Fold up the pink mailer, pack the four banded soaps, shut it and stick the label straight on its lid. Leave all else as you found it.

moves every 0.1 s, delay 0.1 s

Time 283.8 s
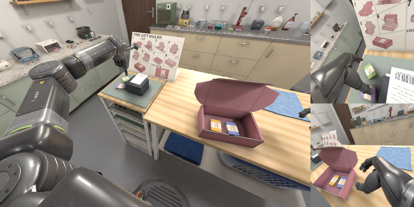C547 R638585303423561519524500597042t515518624i524575626m506575625r490540566l479539560e633563202 L443596420499600500538500407096t515509624i524398625m506398625r490460566l479460559e414551325 E524544

L487498514
hold
L500499499
L500499499501500500500
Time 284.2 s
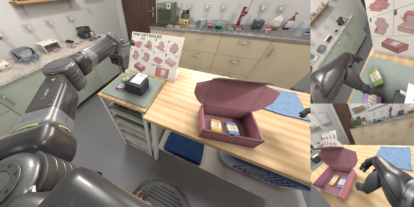C547 R638585303423561519524500597042t515518624i524575626m506575625r490540566l479539560e633563201 L438596425500600499546499411096t515509624i524398625m506398625r490460566l479460559e422551328 E524544

hold
hold
L501520500500503500500
L502540500500506500500
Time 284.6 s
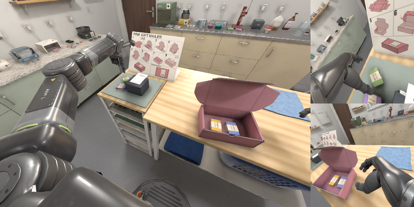C547 R638585303423561519524500597042t515518624i524575626m506575625r490540566l479539560e633563201 L438596425500600500546500411096t515509624i524398625m506398625r490460566l479460559e422551328 E524544

L502552500
L501547500501503500500t500497500i500501500m500503500
L500538499t500495500i500503500m500505500
L499528499t500495500i500503500m500505500
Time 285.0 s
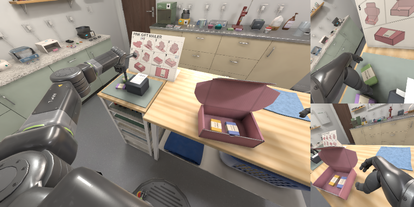C547 R638585303423561519524500597042t515518624i524575626m506575625r490540566l479539560e633563201 L439615426500600500541500409093t515507624i524399626m506399625r490460566l479460559e422558328 E524544

L500516499i500504500
Lt500496501i500501500m500502500
Lt500490501i500504500m500505500r500499498l500500499
Lt500497500i500501500m500504501r500499500l500501501
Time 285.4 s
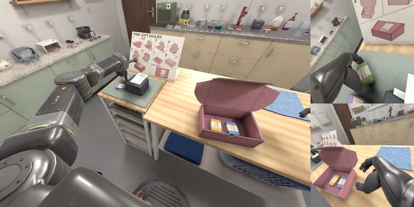C547 R638585303423561519524500597042t515518624i524575626m506575625r490540566l479539560e633563202 L439620426500600501541501409084t515502625i523403626m506403625r490460566l479460559e423562328 E524544

L499501499t500492500i500507500m500509501r500500501
Lt500492500i500510500m500506501
Lt500501500
Li500503500
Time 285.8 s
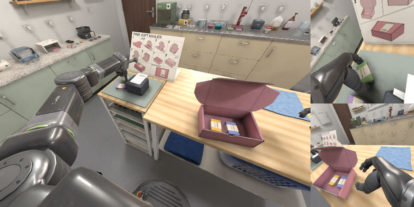C547 R638585303423561519524500597042t515518624i524575626m506575625r490540566l479539560e633563202 L439620426500600501540501409074t515497625i523411626m506405625r490460566l478461560e423562329 E524544

Li500497500
hold
Lm500505500
Li500498500
hold
Lm500505500
Li500498500
hold
Lm500505500
Li500498499
hold
Lm500505500
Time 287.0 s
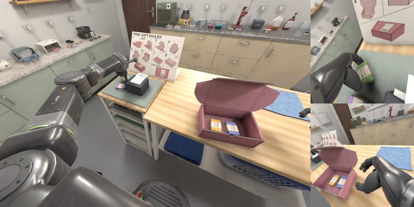C547 R638585303423561519524500597042t515518624i524575626m506575625r490540566l479539560e633563202 L439620426500600501540501409077t515499625i524406625m506409625r490460566l478461560e423562328 E524544

Li500499500
Lm500505500
Lt500495500i500505501m500503500r500500499l501499499
Lt501481500i499512501m500509499r500500497l501499498
Lt501468498i499518500m500515498l501500497
Lt502465496i499517499m500516497r500500497l501500497
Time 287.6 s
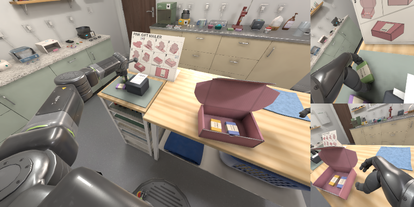C547 R638585303423561519524500597042t515518624i524575626m506575625r490540566l479539560e633563202 L439620426500600501540501408069t515496625i523412626m506413625r490460565l479461559e423562329 E524544

Lt502466495i499516499m500517497r500500497
Lt502465495m500517497r500500497l501500497
Lr500500497
Lt502467495r500500497l500500498
Li500514499r500500497l500500498
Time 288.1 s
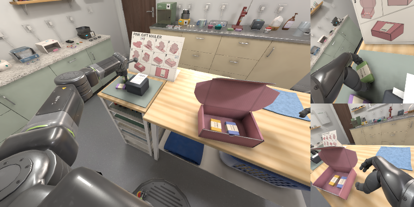C547 R638585303423561519524500597042t515518624i524575626m506575625r490540566l479539560e633563202 L439620426500600500540500408066t515495625i523414626m506414625r491460560l480461555e423562329 E524544

L498489499t501469496m499516498l500500498e498491500
L498466499t501470496i500513499m499515498r500499498l500499498
L501445497t501474497i499511499m499514498
L507436491500501500500t501476498i499510500m500513498
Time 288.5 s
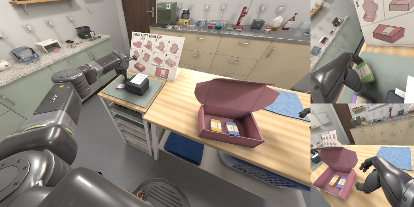C547 R638586303423561519524500597042t515518624i524575626m506575625r490540566l479539560e633563201 L439614426500600500541500409066t515495625i524413626m506413625r491460558l479460552e422559328 E524544

L517445480499503500500t501478499i499509500m500512499r499499499l500499499
L528460468499505500500t501480499i500508500m500511499
L536477459500507500500t501481499r499499499l500499499e478489491
L540490454500507500500t501479499i500509500r500498499e480494490
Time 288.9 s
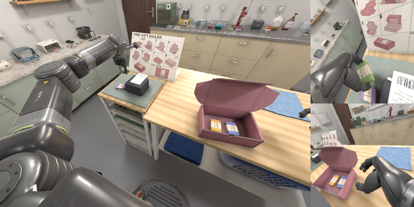C547 R638586303423561519524500597042t515518624i524575626m506575625r490540566l479539560e633563201 L445596420500600500538500407067t515495625i523413626m506413625r490459557l479459551e417552326 E524544

L542497452499507500500t501478498m500512498e484497491
L544499451499508499500i499510500e491499495
L543501452499508500500t501476498m500513498e495500497
L543499452499508499500e500499500
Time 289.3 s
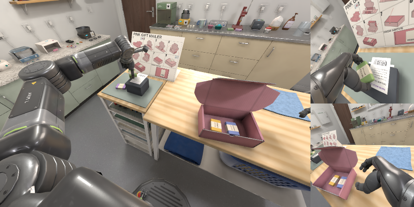C547 R638585303423561519524500597042t515518624i524575626m506575625r490540566l479539560e633564202 L462594400500600501527501404067t515495624i524413626m506413625r490457556l478459551e410550323 E524544

L543500452499507500500t500477498e505499503
L543500452499507500500e507499504
L543500452499508500500e511500506
L543500452499508499500e514499507
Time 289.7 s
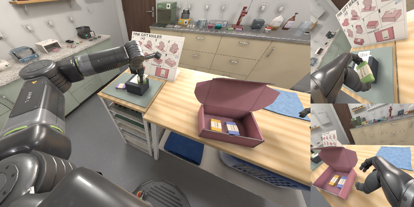C547 R638585303423561519524500597042t515518624i524575626m506575625r490540566l479539560e633563202 L477593385499600501519501402066t515495624i523413626m507413625r490457556l478459551e411549323 E524544

L543500452499508499500t501478499m499512498e519499509
L543499452499507500500e524497511
L543499451499508500500e529499512
L543499452499508500500e533499512
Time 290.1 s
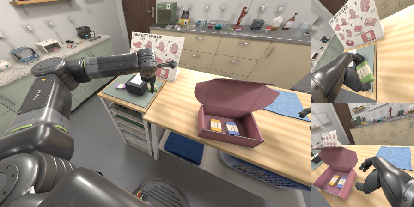C547 R638585303423561519524500597042t515518624i524575626m506575625r490540566l479539560e633563202 L495594365500600500508500400067t515495625i523413626m506413625r490457556l478459551e417549327 E524544

L542499453500508500500t501475498i500511500m500513498e535497511
L542499453500507500500t501474498m500514498e540497511
L543500454500507500500e545497510
L546500456499508499500e549499508
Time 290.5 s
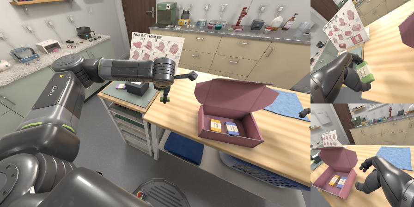C547 R638586303423561519524500597042t515518624i524575626m506575625r490540566l479539560e633563202 L511594347500600501498501400066t515495625i524413626m506413625r490457556l478459551e430548331 E524544

L549500460499508500500e553499506
L551500464499508500500e555500503
L553501469500508500500e557500499
L556501474500508499500e557500495
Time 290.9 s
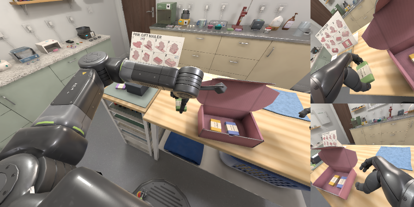C547 R637586303423561519524500597042t515518624i524575626m506575625r490540566l479539560e633563202 L530594333499600500488500401066t515495625i524413626m506413625r490457556l478459551e449548333 E524544

L558502478500508499500e557500491
L560502482500507499500e557501487
L561502484500508499500t501473497i499512499e555502484
L560502485500508499500e552501481
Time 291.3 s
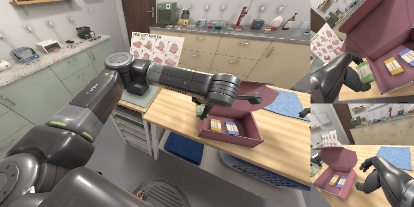C547 R637585303423561519524500597042t515518624i524575626m506575625r490540566l479539560e632563202 L553595325500600500479500402066t515495625i524413626m506413625r490457556l478459551e471548331 E524544

L560502486500508499500
L561502486500507499500
L561502486501507499500t501476498i499510500m500513498
L560502486501508499500t501477499m500512498
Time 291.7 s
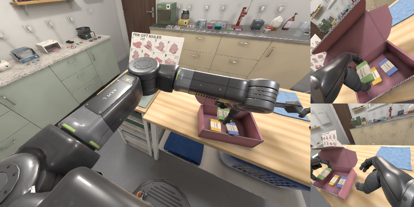C547 R637586303423561519524500597042t515518624i524575626m506575625r490540566l479539560e632563202 L576597320499600499469499405066t515495624i523413625m506413625r490457556l478459551e490549323 E524544

L548501489501506499500t501479499i500509500e538501470
L527500494500504499500
Lt501477498
Lt501475498i499510500m499513498
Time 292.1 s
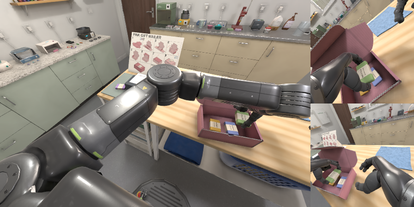C547 R637586303423561519524500597042t515518624i524575626m506575625r490540566l479539560e632563202 L591598316499600500463499407067t515495625i524413626m506413625r490457556l478459551e504549312 E524544

hold
hold
hold
L498514500500497500500
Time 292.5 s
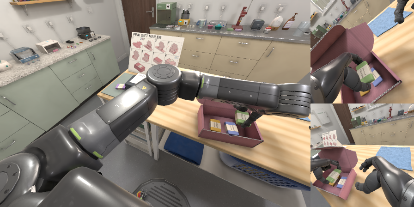C547 R637586303423561519524500597042t515518624i524575626m506575625r490540566l479539560e632563202 L592598316500600500462500407066t515495625i523413626m506413625r490457556l478459551e504549313 E524544

L497529501500494500500
L497539501
L498536501
L498530500e503525496
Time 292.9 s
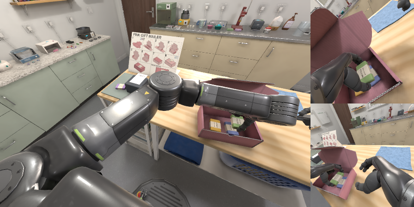C547 R637586303423561519524500597042t515518624i524575626m506575625r490540566l479539560e632563202 L591607317500600499467499406066t515495625i523413626m506413625r490457556l478459551e505554312 E524544

L499523499t500482499i500508500m500510499e501522496
L498514499t500494500i500503500m500503500
Lt500501500i500499500m500499500
Lt500501500i500498500m500499500
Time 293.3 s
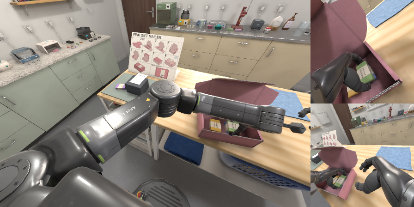C547 R637586303423561519524500597042t515518624i524575626m506575625r490540566l479539560e632563202 L591617317500600500467500406068t515496624i523413626m506413625r490457556l478459551e505562311 E524544

Lt500501500i500498500m500498500
Lt500502500i500497500m500498500
Lt500505500i500494500m500493500r500501501l500501501
Lt500507500i500493500m500492500r500501502l501502503
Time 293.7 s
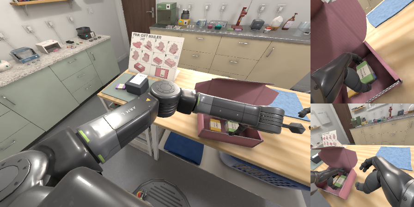C547 R637586303423561519524500597042t515518624i524575626m506575625r490540566l479539560e632563202 L591617317500600500467500406073t515498624i523410626m506411625r490457556l478459551e505562311 E524544

Lt500505500i500494500r500502506l500502505
Lt500502500r500501504
Lr500503504
Lr500502503l500499503
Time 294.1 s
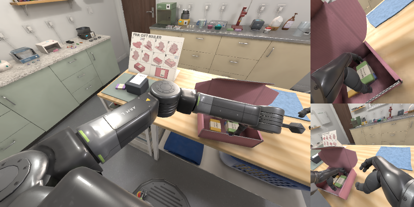C547 R637586303423561519524500597042t515518624i524575626m506575625r490540566l479539560e632563202 L591617317500600500467500406086t515504624i523403626m506403625r490459561l478461555e505562311 E524544

Lr500501503
Lr500500502l501500502
Ll501500501
Lr500499501
Lr500499501l500500501
Lr500499501
Lr500500501l500501501
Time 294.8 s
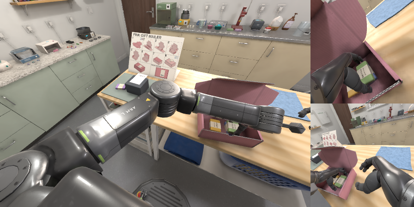C547 R637586303423561519524500597042t515518624i524575626m506575625r490540566l479539560e632563202 L591617317500600500467500406086t515504624i523403626m506403625r490460565l479460559e505562311 E524544

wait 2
L498475499
L495453500t500497500i500502500m500503500
L486440503t500495500i500504500m500505500
L472449505500499500500t500495500e482472517
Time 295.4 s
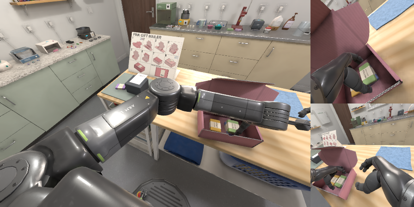C547 R637586303423561519524500597042t515518624i524575626m506575625r490540566l479539560e632563202 L591609317500600500467500406085t515503624i523403626m506403625r490460566l479461560e504559312 E524544

L457463509t500495500i500503500m500504500e469472525
L446478512500499500500t500499500i501500500m501500500e458475529
L439492513500499500500t500492500i500503500m500504500l500500499e452487529
L437497513500498500500t500499500i500501500m500501500l501500500e449494526
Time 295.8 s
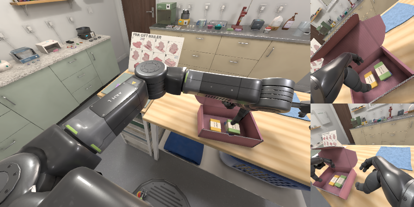C547 R637585303423561519524500597042t515518624i524575626m506575625r490540566l479539560e632563202 L577594320500600500468500405075t515498624i524407626m506409625r490460566l479461560e493548321 E524544

L437500513t500496500m500502500e446499523
L437500513499498501500t500503500i500501500m500499500l500500501e446500519
L438500514t500502500e445500515
L437500515
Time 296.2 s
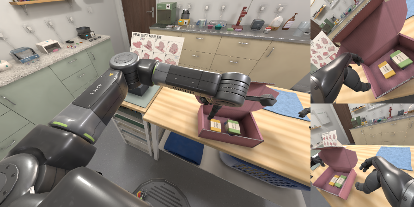C547 R637585303423561519524500597042t515518624i524575626m506575625r490540566l479539560e632563202 L555594325501600500470501405070t515494625i524408626m506410625r490460566l479461559e473547330 E524544

L438500518500499501500
L439501521500498501500
L442500524
L444500528500498500500e438500494
